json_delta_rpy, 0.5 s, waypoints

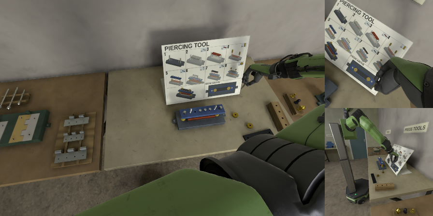R 414 -595 159, 2 9 -100, 100 -10 1, 5, tips 14 37 124, 24 58 126, 6 55 125, -10 41 62. Base. Camera 113 -26 733, 48 -19 -86, -37 -93 0

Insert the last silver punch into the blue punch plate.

{"arm": {"position": {"x": 36.9, "y": 109.9, "z": 0.9}, "rotation": {"roll": -3.6, "pitch": -4.5, "yaw": -0.5}, "grip": 0.00, "thumb": {"thumb_x": 1.0, "thumb_y": 3.0, "thumb_z": -1.0}, "index": {"index_x": -0.1, "index_y": -2.6, "index_z": -0.8}, "middle": {"middle_x": 0.0, "middle_y": -1.2, "middle_z": -0.5}, "ring": {"ring_x": 0.0, "ring_y": 0.0, "ring_z": -0.1}}, "base": {"forward": -0.1, "left": 0.0, "turn_left": 0.0}}
